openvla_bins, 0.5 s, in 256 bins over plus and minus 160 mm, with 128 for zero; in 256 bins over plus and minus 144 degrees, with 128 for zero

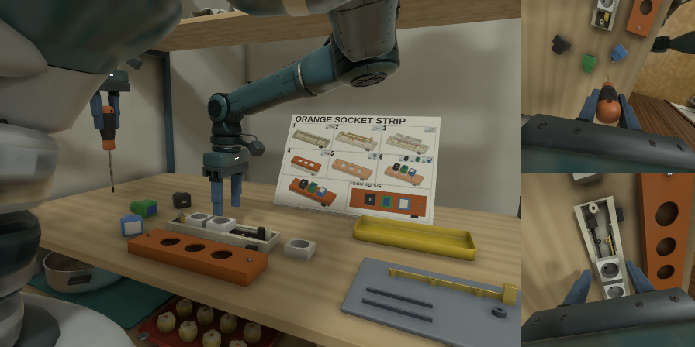R -73 70 689, -1 98 20, -44 17 -88, 62. L -353 -115 722, 1 98 20, -40 18 -90, 33. Base. Camera 281, 1 -98 -20

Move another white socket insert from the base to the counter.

118 127 133 128 128 128 143 128 128 128 128 128 128 0 128 128 128
